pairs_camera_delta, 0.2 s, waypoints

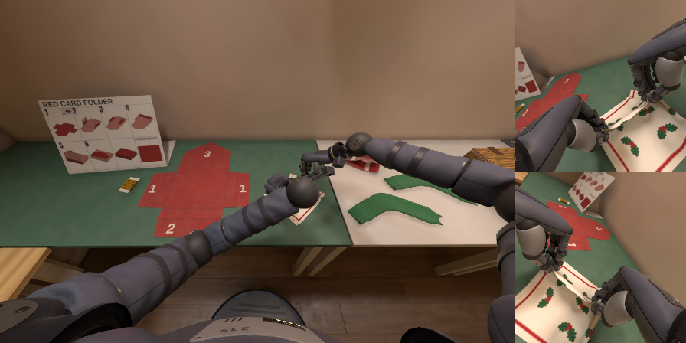R 183 20 665, -15 74 65, -77 -50 39, 0, tips 16 35 124, 22 48 125, 4 44 124, -12 47 121, -28 49 109. L 92 78 612, 15 55 82, 52 66 -54, 0, tips 15 -37 125, 21 -50 126, 4 -50 126, -12 -47 121, -28 -49 110. Base. Camera 580, 0 -66 -75

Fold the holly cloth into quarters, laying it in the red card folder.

R: position x=-1 y=+0 z=+1 thumb thumb_x=+1 thumb_y=+13 thumb_z=-4 index index_x=-2 index_y=-10 index_z=-4 middle middle_x=+1 middle_y=-3 middle_z=-1 ring ring_x=+0 ring_y=+1 ring_z=+0 little little_x=+0 little_y=+1 little_z=+0 | L: position x=-1 y=+0 z=+2 rotation rx=-0.1 ry=-0.2 rz=+0.2 grip=+1 thumb thumb_x=+2 thumb_y=-21 thumb_z=-7 index index_x=-1 index_y=+13 index_z=-6 middle middle_x=+1 middle_y=+7 middle_z=-3 ring ring_x=+0 ring_y=+0 ring_z=+0 little little_x=+0 little_y=+0 little_z=+0
